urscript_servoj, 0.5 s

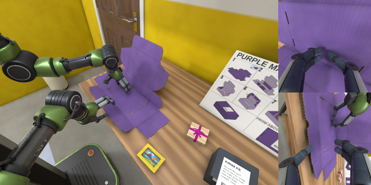R joints -42 -31 121 -2 -74 33, 358 -57 889, 79 20 -58, 60 1 80, 57, tips 0 -41 146, 12 33 146, -12 33 146. L joints -23 5 89 -19 -92 -60, 516 35 844, 21 -39 -90, -3 91 -40, 10, tips 0 13 145, 12 -14 147, -12 -14 147. Torso joints 716. Base. Camera 247 -448 1371, 42 56 -71, 78 -63 -3
servoj([-0.7257, -0.5431, 2.1052, -0.0426, -1.2906, 0.5768]) # right
rq_move(140) # right
set_thumb([0.000, -0.041, 0.146]) # right
set_index([0.012, 0.033, 0.146]) # right
set_middle([-0.012, 0.033, 0.146]) # right
servoj([-0.4044, 0.0892, 1.5526, -0.3317, -1.6131, -1.0481]) # left
rq_move(235) # left
set_thumb([0.000, 0.013, 0.145]) # left
set_index([0.012, -0.014, 0.147]) # left
set_middle([-0.012, -0.014, 0.147]) # left
set_torso([0.716])
set_base([0.000, 0.000, 0.0000])

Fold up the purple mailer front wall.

servoj([-0.6400, -0.4900, 2.1624, -0.0218, -1.3874, 0.4864]) # right
rq_move(169) # right
set_thumb([0.000, -0.027, 0.145]) # right
set_middle([-0.012, 0.033, 0.147]) # right
servoj([-0.4012, 0.0913, 1.5220, -0.3242, -1.5933, -1.0448]) # left
rq_move(186) # left
set_thumb([0.000, 0.037, 0.150]) # left
